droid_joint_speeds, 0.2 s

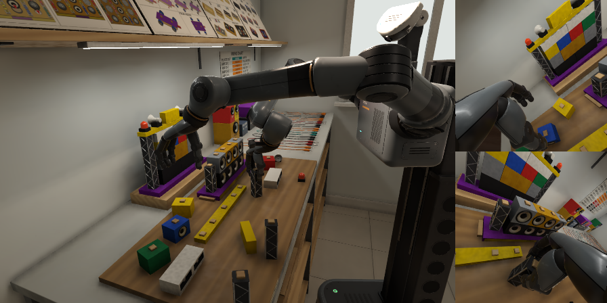R joints 110 18 -100 72 -90 96 -47, 522 58 100, 1 0 -100, 47 -88 0, 29, tips 17 25 124, 26 70 125, 6 70 124, -15 70 121. L joints 109 67 -107 81 110 -45 12, 723 252 228, 0 0 -100, -94 34 0, 73, tips 17 -2 124, 28 -91 125, 6 -91 125, -17 -91 121. Torso joints 629. Base. Camera 539 950 508, 8 -94 -34, -100 -7 -5

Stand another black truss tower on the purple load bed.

[0.00, 0.00, 0.00, 0.00, 0.00, 0.00, 0.00, 0.87, 0.000, -0.037, 0.009, -0.001, 0.013, 0.004, 0.000, -0.014, 0.005, 0.002, -0.024, 0.000, 0.00, 0.00, 0.00, 0.00, 0.00, 0.00, 0.00, 0.24, 0.000, 0.000, 0.000, 0.000, 0.000, 0.000, 0.000, 0.000, 0.000, 0.000, 0.000, 0.000, 0.000, 0.000, 0.000, 0.00]
